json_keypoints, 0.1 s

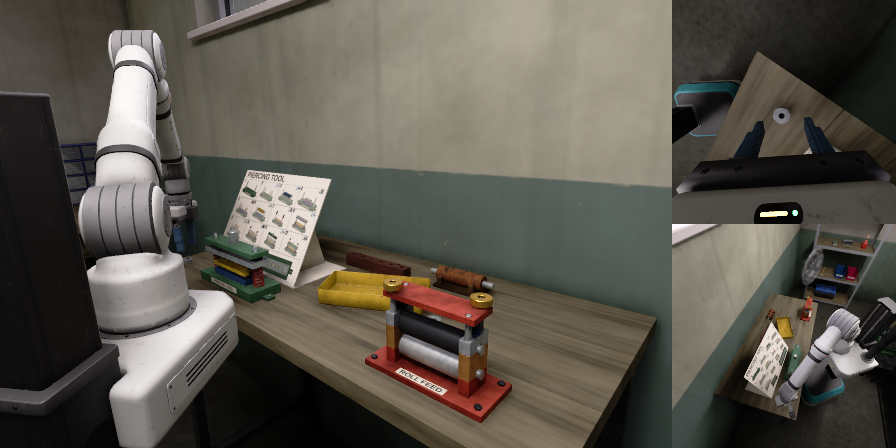R 566 231 58, 0 0 -100, 100 5 0, 57. Base. Camera -494 -453 402, 95 20 -25, 20 -98 -5
{"arm": {"points": [565.9, 231.0, 178.2, 527.7, 228.7, 58.2, 604.2, 232.3, 58.2]}, "base": [0.0, 0.0, 0.000]}

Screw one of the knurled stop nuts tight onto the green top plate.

{"arm": {"points": [564.7, 231.1, 174.6, 526.6, 228.8, 54.6, 603.1, 232.4, 54.7]}, "base": [-0.2, 0.0, 0.000]}
